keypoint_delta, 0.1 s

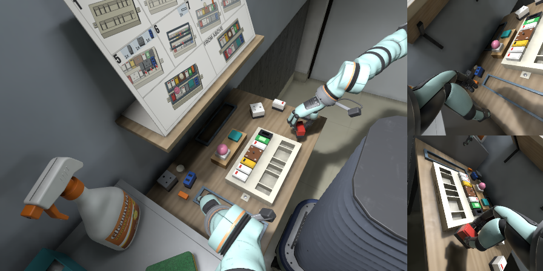R 237 593 458, 0 100 0, -100 0 1, 17, tips 13 23 104, 17 53 105, 4 53 105. L -46 549 171, 0 100 0, 58 0 -81, 50, tips 13 -8 104, 17 -71 106, 4 -71 105. Base. Camera 671, -11 79 61, 99 14 0

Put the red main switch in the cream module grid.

R471493469492500501523501493t501520494i500488496m500492497 L500500500497500503502500496t500500500i500500500m500500500 B500500500
